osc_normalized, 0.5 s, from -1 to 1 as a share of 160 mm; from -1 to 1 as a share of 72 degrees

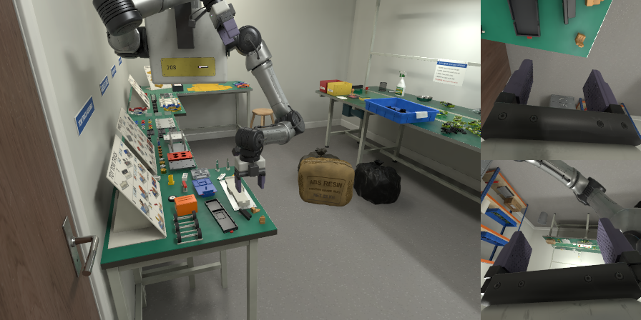R 207 166 647, 16 43 -89, -95 -16 -25, 94. L 393 220 167, 0 0 -100, -26 96 0, 72. Base. Camera 1332 155 674, -92 3 -40, 4 100 -1

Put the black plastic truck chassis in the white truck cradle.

[0.000, 0.000, 0.000, 0.000, 0.000, 0.000, -1.00, -0.178, -0.489, -0.440, 0.002, 0.001, 0.085, -0.53, 0.000, 0.000, 0.000]
